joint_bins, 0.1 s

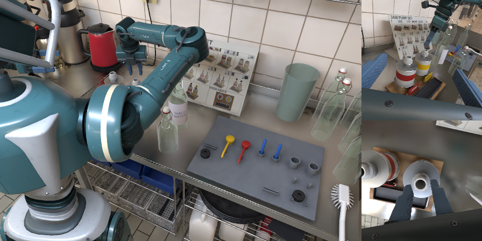R joints 107 33 -107 92 -87 75 55, 538 -143 213, 21 0 -98, 5 -100 1, 30. L joints 67 66 -76 98 -12 45 -94, 499 168 273, 24 -97 -10, -97 -24 -1, 110. Torso joints 508. Base. Camera -400 -401 819, 73 6 -68, 7 -100 0

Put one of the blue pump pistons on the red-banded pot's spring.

135 137 127 126 135 133 120 70 128 128 128 128 128 128 128 255 128 128 128 128
